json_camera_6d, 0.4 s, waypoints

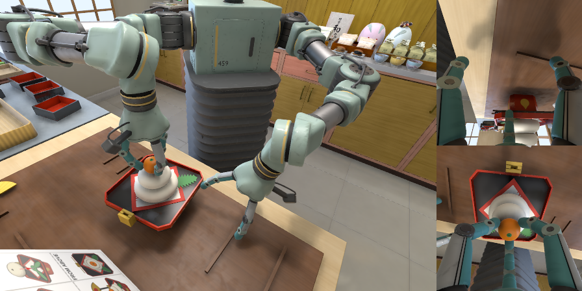R -151 40 491, -5 78 63, -64 -51 58, 37, tips 0 -27 147, 23 13 147, -23 13 147. L 37 143 551, -40 63 67, 14 76 -63, 142, tips 0 82 147, 71 -41 147, -71 -41 146. Base. Camera 515, 5 -77 -63
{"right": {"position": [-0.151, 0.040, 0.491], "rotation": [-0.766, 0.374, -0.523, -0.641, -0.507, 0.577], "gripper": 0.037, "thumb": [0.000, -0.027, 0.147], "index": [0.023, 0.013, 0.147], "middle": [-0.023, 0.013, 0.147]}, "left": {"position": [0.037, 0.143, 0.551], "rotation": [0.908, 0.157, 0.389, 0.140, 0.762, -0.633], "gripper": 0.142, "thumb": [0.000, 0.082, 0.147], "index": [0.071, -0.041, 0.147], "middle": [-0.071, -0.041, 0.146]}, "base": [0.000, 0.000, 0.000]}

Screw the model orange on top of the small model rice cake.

{"right": {"position": [-0.151, 0.040, 0.491], "rotation": [-0.766, 0.373, -0.523, -0.641, -0.507, 0.577], "gripper": 0.018, "thumb": [0.000, 0.008, 0.127], "index": [-0.018, -0.011, 0.114], "middle": [0.018, -0.010, 0.114]}, "left": {"position": [0.037, 0.143, 0.550], "rotation": [0.908, 0.156, 0.389, 0.140, 0.762, -0.633], "gripper": 0.142, "thumb": [0.000, 0.082, 0.147], "index": [0.071, -0.041, 0.147], "middle": [-0.072, -0.041, 0.146]}, "base": [0.000, 0.000, 0.000]}
